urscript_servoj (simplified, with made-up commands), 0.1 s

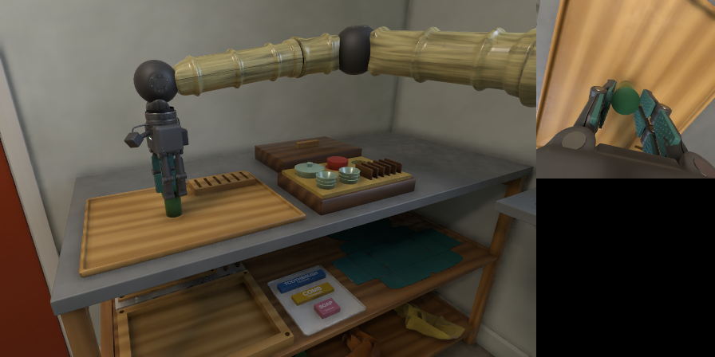R joints 97 35 78 85 97 82 -12, 854 -154 77, -1 0 -100, 87 -49 -1, 42. Torso joints 597. Camera 380 364 349, 38 -86 -36, -92 -40 -1
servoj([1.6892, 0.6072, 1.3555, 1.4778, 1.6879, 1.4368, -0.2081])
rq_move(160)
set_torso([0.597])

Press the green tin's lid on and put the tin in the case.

servoj([1.6845, 0.6090, 1.3555, 1.4803, 1.6832, 1.4306, -0.2063])
rq_move(183)
